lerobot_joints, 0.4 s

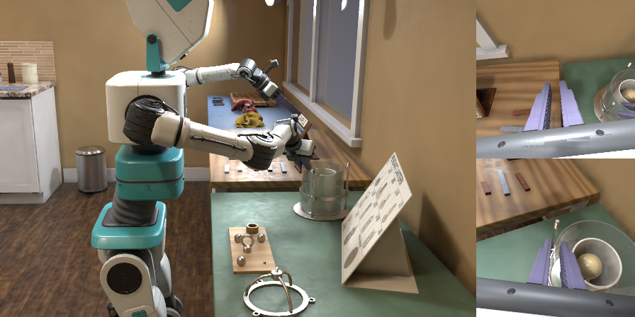R joints 72 -6 -82 66 -124 46 19, 566 243 154, 41 61 -68, 84 -55 1, 16. L joints 96 83 -84 115 -115 61 41, 562 420 321, 76 6 -65, 7 -100 -1, 16. Torso joints 397. Base. Camera 182 -1510 682, 8 96 -27, 100 -8 1
{"right_j1.pos": 72.1, "right_j2.pos": -5.7, "right_j3.pos": -82.0, "right_j4.pos": 66.0, "right_j5.pos": -124.3, "right_j6.pos": 46.0, "right_j7.pos": 19.0, "right_grip.pos": 12, "left_j1.pos": 96.0, "left_j2.pos": 83.1, "left_j3.pos": -83.6, "left_j4.pos": 114.9, "left_j5.pos": -115.4, "left_j6.pos": 61.5, "left_j7.pos": 41.4, "left_grip.pos": 12, "t1.pos": 397.2, "forward.pos": 0.0, "left.pos": 0.0, "turn_left.pos": 0.0}

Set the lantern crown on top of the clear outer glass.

{"right_j1.pos": 77.1, "right_j2.pos": -0.9, "right_j3.pos": -78.8, "right_j4.pos": 75.0, "right_j5.pos": -121.7, "right_j6.pos": 53.0, "right_j7.pos": 21.7, "right_grip.pos": 37, "left_j1.pos": 96.1, "left_j2.pos": 83.0, "left_j3.pos": -83.6, "left_j4.pos": 115.0, "left_j5.pos": -115.4, "left_j6.pos": 61.6, "left_j7.pos": 41.5, "left_grip.pos": 12, "t1.pos": 397.1, "forward.pos": 0.0, "left.pos": 0.0, "turn_left.pos": 0.0}
